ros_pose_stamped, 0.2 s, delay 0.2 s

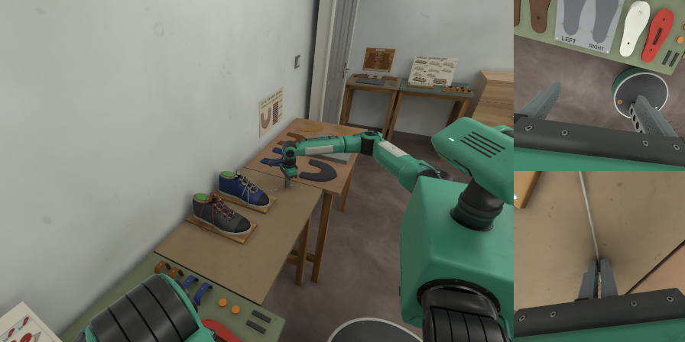R 630 -467 15, 0 1 -100, 68 -73 0, 5. L 456 532 367, 0 0 -100, 0 -100 0, 110. Base. Camera 314 599 817, 35 -76 -54, -91 -41 -2
right_pose: {position: {x: 0.6302, y: -0.4666, z: 0.0145}, orientation: {x: -0.930, y: -0.368, z: -0.003, w: 0.002}}
right_gripper: {position: 0.0055}
left_pose: {position: {x: 0.4559, y: 0.5323, z: 0.3674}, orientation: {x: 1.000, y: 0.000, z: -0.001, w: 0.001}}
left_gripper: {position: 0.1100}
base: {forward: 0.0000, left: 0.0000, turn_left: 0.000}

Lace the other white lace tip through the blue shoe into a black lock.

right_pose: {position: {x: 0.5778, y: -0.4728, z: 0.0498}, orientation: {x: -0.959, y: -0.283, z: -0.004, w: 0.006}}
right_gripper: {position: 0.0000}
left_pose: {position: {x: 0.4554, y: 0.5324, z: 0.3677}, orientation: {x: 1.000, y: 0.000, z: -0.001, w: 0.000}}
base: {forward: 0.0000, left: -0.0002, turn_left: 0.000}
